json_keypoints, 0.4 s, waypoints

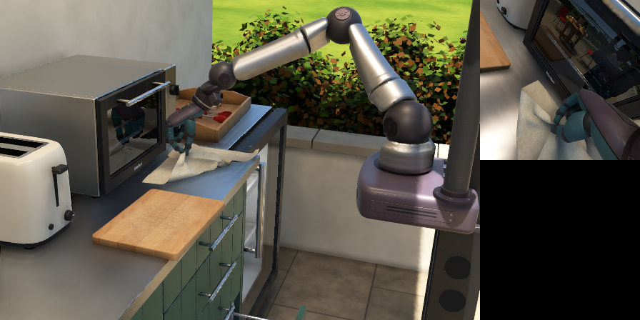R 654 -4 965, 1 0 -100, 91 42 1, 0, tips 16 32 126, 20 44 117, 6 43 74, -10 40 66, -21 39 60. Camera 30 1467 1535, 27 -90 -35, -95 -30 3
{"arm": {"points": [652.7, -4.3, 1085.2, 644.6, -8.3, 965.2, 662.7, 0.2, 965.3], "thumb": [15.9, 32.4, 125.8], "index": [20.4, 44.1, 117.2], "middle": [6.4, 43.5, 74.4], "ring": [-9.8, 40.2, 66.4], "little": [-20.9, 39.4, 59.6]}}

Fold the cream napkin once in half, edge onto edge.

{"arm": {"points": [653.0, -3.0, 1086.9, 645.5, -6.4, 966.8, 663.5, 2.5, 967.1], "thumb": [17.9, 42.5, 123.0], "index": [20.2, 41.6, 116.1], "middle": [5.6, 43.5, 74.2], "ring": [-9.8, 40.3, 67.0], "little": [-20.7, 39.5, 59.7]}}
